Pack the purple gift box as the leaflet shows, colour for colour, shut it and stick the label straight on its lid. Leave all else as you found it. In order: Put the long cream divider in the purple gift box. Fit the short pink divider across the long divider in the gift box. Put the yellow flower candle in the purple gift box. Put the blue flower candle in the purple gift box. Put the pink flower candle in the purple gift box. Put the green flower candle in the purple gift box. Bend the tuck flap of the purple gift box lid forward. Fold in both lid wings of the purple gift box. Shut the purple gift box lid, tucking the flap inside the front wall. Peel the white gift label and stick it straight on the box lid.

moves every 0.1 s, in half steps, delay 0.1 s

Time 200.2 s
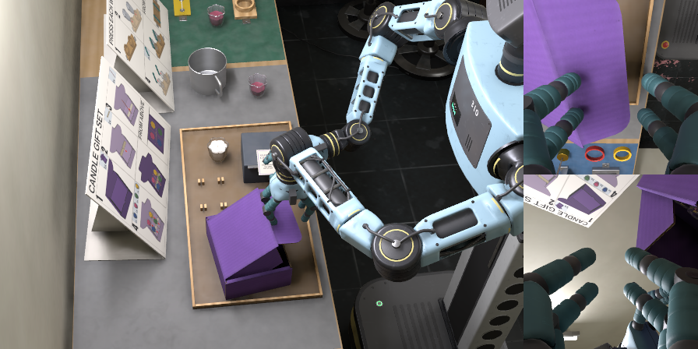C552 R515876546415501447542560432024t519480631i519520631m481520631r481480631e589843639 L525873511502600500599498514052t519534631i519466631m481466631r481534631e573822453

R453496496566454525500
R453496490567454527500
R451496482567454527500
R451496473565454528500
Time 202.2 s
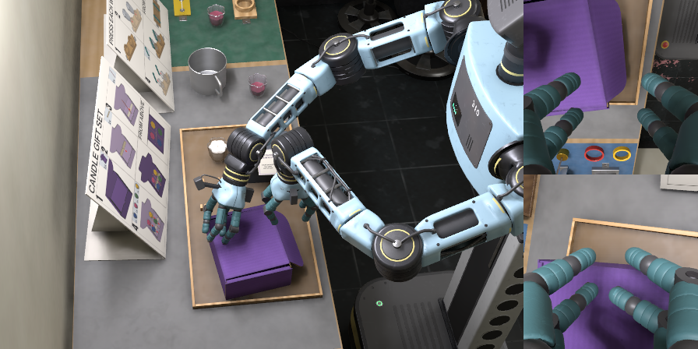C552 R484895510470580448467543584024t519480631i519520631m481503623r481480631e556830587 L525873512502600499599498514052t519534631i519466631m481466631r481534631e573822453

Rm500530512
Rm500535513
Rm500539513
Rm500543513
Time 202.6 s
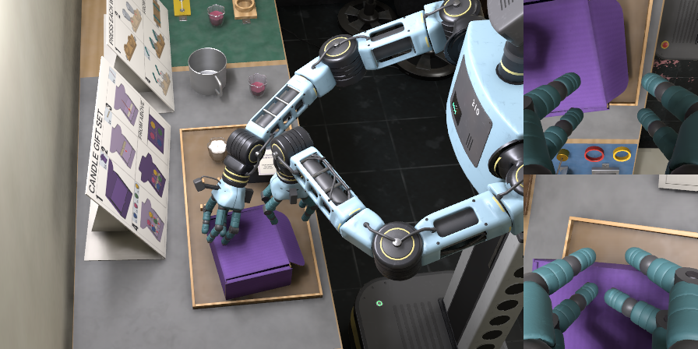C552 R484895510470580449467542585024t519480631i519520631m481502622r481480631e556830587 L525873512502600500599498514052t519534631i519466631m481466631r481534631e573822453

R511532490m500546512
Rm500547511 L497500495
Rm500549510 L496502491
Rm500550509
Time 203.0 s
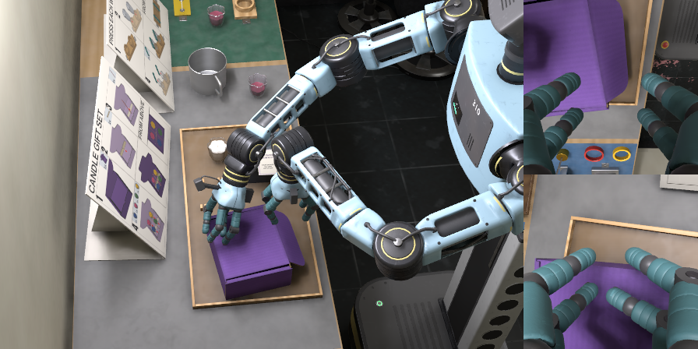C552 R485894510470580448467542584024t519480631i519520631m481504623r481480631e556830587 L525873511502600499599498514052t519534631i519466631m481466631r481534631e573822453

Rm500552509
Rm500553508
Rm500554507
Rm500555507
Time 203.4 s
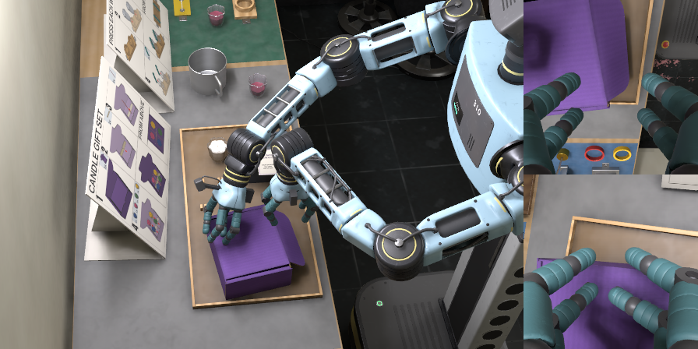C552 R485894509470580448467543584024t519480631i519520631m481506624r481480631e556830587 L525873511502600500599498514052t519534631i519466631m481466631r481534631e573822453

Rm500556506
R506536495m500557505 L494502496500498500500
R506530495m500557505 L487502496499496503500
R504522496 L476506496500490504500
R504516498m500556504 L462508496500482509500
